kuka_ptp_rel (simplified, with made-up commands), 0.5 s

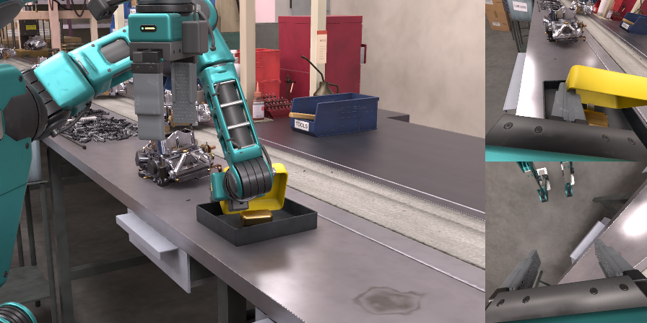R joints 124 5 -86 87 -56 98 -95, 343 54 307, 0 0 -100, 0 100 0, 94. L joints -52 136 5 112 84 -96 -10, 271 521 77, -46 80 -38, 87 49 0, 2. Torso joints 123. Camera 609 -613 437, -25 94 -24, 97 25 -1

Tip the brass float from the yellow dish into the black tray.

R: PTP_REL {A1 -0.06, A2 0.01, A3 -0.03, A4 -0.03, A5 -0.04, A6 -0.01, A7 -0.06}
L: PTP_REL {A1 28.51, A2 -9.48, A3 -12.93, A4 5.40, A5 -0.64, A6 5.29, A7 -13.62}
L: GRIP(0.2)
